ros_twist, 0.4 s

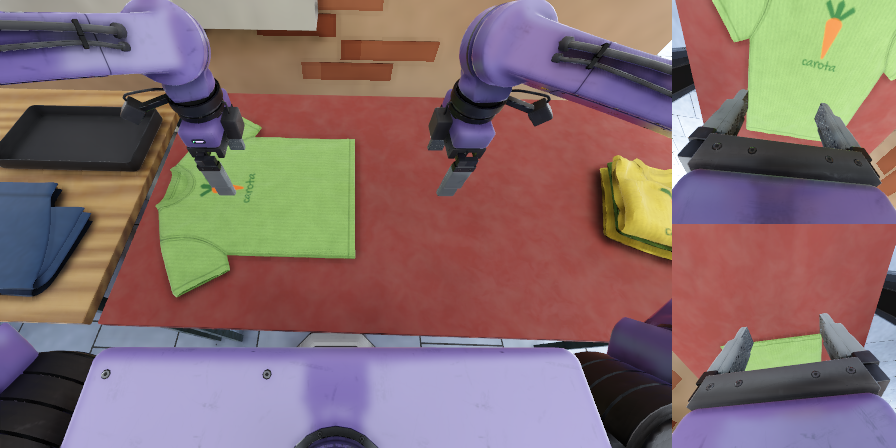R 440 -190 201, 1 0 -100, -100 0 -1, 94. L 440 189 202, 0 0 -100, 100 0 0, 94. Base. Head 0 62. Camera 115 0 588, 47 0 -88, 0 -100 0

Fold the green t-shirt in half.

right_twist: {linear: {x: 0.056, y: 0.054, z: -0.021}, angular: {x: 0.00, y: 0.00, z: 0.00}}
right_gripper: {position: 0.087}
left_twist: {linear: {x: 0.062, y: 0.067, z: -0.021}, angular: {x: 0.00, y: 0.00, z: 0.00}}
left_gripper: {position: 0.088}
cmd_vel: {linear: {x: 0.000, y: 0.000}, angular: {z: -0.002}}
head: {pan: 0.00, tilt: 0.00}
